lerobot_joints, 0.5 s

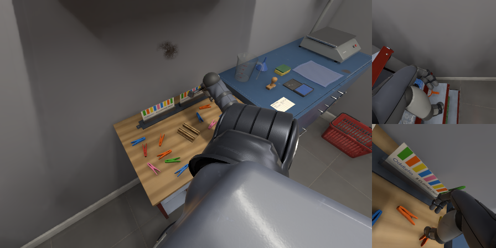R joints -13 35 40 96 11 -72 3, 326 -690 77, -25 -28 -93, 77 -64 -2, 38, tips 15 20 125, 24 73 125, 6 73 125, -10 40 66, -21 39 59. L joints 53 67 -55 111 49 -71 53, 551 350 211, 0 0 -100, -98 -19 0, 36, tips 15 -21 124, 24 -72 125, 6 -73 125, -10 -40 66, -21 -39 60. Torso joints 809. Base. Head -58 52. Camera 90 -64 664, 33 -53 -79, -85 -53 0
{"right_j1.pos": -12.9, "right_j2.pos": 34.7, "right_j3.pos": 40.0, "right_j4.pos": 95.8, "right_j5.pos": 11.3, "right_j6.pos": -72.3, "right_j7.pos": 3.4, "right_grip.pos": 39, "right_thumb_x.pos": 14.9, "right_thumb_y.pos": 20.3, "right_thumb_z.pos": 124.7, "right_index_x.pos": 24.0, "right_index_y.pos": 72.9, "right_index_z.pos": 125.3, "right_middle_x.pos": 6.2, "right_middle_y.pos": 73.2, "right_middle_z.pos": 125.2, "right_ring_x.pos": -10.0, "right_ring_y.pos": 40.5, "right_ring_z.pos": 65.7, "right_little_x.pos": -21.4, "right_little_y.pos": 38.8, "right_little_z.pos": 59.3, "left_j1.pos": 53.2, "left_j2.pos": 67.2, "left_j3.pos": -54.9, "left_j4.pos": 110.7, "left_j5.pos": 48.6, "left_j6.pos": -71.4, "left_j7.pos": 53.3, "left_grip.pos": 38, "left_thumb_x.pos": 15.2, "left_thumb_y.pos": -21.1, "left_thumb_z.pos": 123.9, "left_index_x.pos": 23.7, "left_index_y.pos": -72.4, "left_index_z.pos": 125.1, "left_middle_x.pos": 6.4, "left_middle_y.pos": -72.6, "left_middle_z.pos": 125.1, "left_ring_x.pos": -9.9, "left_ring_y.pos": -40.4, "left_ring_z.pos": 66.1, "left_little_x.pos": -21.1, "left_little_y.pos": -39.5, "left_little_z.pos": 59.7, "t1.pos": 809.0, "forward.pos": 0.0, "left.pos": 0.0, "turn_left.pos": 0.0, "pan.pos": -58.2, "tilt.pos": 51.7}

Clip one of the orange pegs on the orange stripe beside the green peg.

{"right_j1.pos": -13.4, "right_j2.pos": 31.5, "right_j3.pos": 52.2, "right_j4.pos": 84.6, "right_j5.pos": 38.4, "right_j6.pos": -64.1, "right_j7.pos": -7.2, "right_grip.pos": 39, "right_thumb_x.pos": 15.1, "right_thumb_y.pos": 20.0, "right_thumb_z.pos": 124.7, "right_index_x.pos": 24.0, "right_index_y.pos": 73.0, "right_index_z.pos": 125.2, "right_middle_x.pos": 6.2, "right_middle_y.pos": 73.5, "right_middle_z.pos": 125.0, "right_ring_x.pos": -10.1, "right_ring_y.pos": 40.5, "right_ring_z.pos": 65.7, "right_little_x.pos": -21.1, "right_little_y.pos": 38.9, "right_little_z.pos": 58.6, "left_j1.pos": 53.1, "left_j2.pos": 67.2, "left_j3.pos": -55.0, "left_j4.pos": 110.6, "left_j5.pos": 48.6, "left_j6.pos": -71.3, "left_j7.pos": 53.3, "left_grip.pos": 38, "left_thumb_x.pos": 15.3, "left_thumb_y.pos": -20.6, "left_thumb_z.pos": 123.9, "left_index_x.pos": 23.7, "left_index_y.pos": -72.3, "left_index_z.pos": 125.0, "left_middle_x.pos": 6.3, "left_middle_y.pos": -72.7, "left_middle_z.pos": 125.1, "left_ring_x.pos": -10.0, "left_ring_y.pos": -40.5, "left_ring_z.pos": 65.7, "left_little_x.pos": -20.7, "left_little_y.pos": -39.5, "left_little_z.pos": 59.7, "t1.pos": 809.0, "forward.pos": 0.0, "left.pos": 0.0, "turn_left.pos": 0.0, "pan.pos": -58.1, "tilt.pos": 51.8}
